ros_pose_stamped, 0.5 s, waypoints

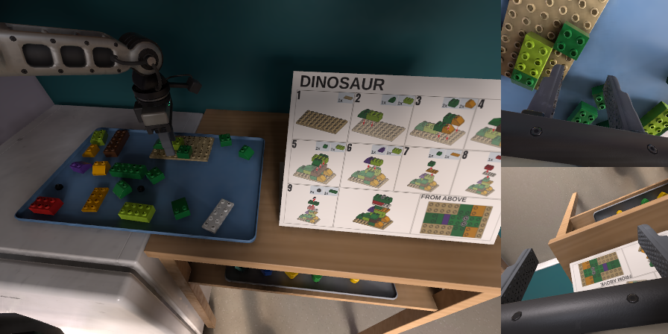R 267 -303 233, 0 0 -100, 0 100 0, 110. L 483 321 72, 0 0 -100, -89 -45 0, 44. Base. Head 15 46. Camera 118 21 433, 67 18 -72, 26 -97 0
right_pose: {position: {x: 0.2672, y: -0.3026, z: 0.2327}, orientation: {x: 0.001, y: 1.000, z: 0.000, w: 0.000}}
right_gripper: {position: 0.1100}
left_pose: {position: {x: 0.4827, y: 0.3212, z: 0.0719}, orientation: {x: -0.851, y: 0.524, z: -0.002, w: 0.001}}
left_gripper: {position: 0.0443}
base: {forward: 0.0000, left: 0.0000, turn_left: 0.000}
head: {pan: 0.260, tilt: 0.801}

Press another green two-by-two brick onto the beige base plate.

right_pose: {position: {x: 0.2681, y: -0.3022, z: 0.2321}, orientation: {x: 0.001, y: 1.000, z: 0.000, w: 0.000}}
left_pose: {position: {x: 0.4234, y: 0.3445, z: 0.0708}, orientation: {x: -0.964, y: 0.267, z: -0.001, w: -0.001}}
base: {forward: -0.0002, left: 0.0000, turn_left: 0.000}
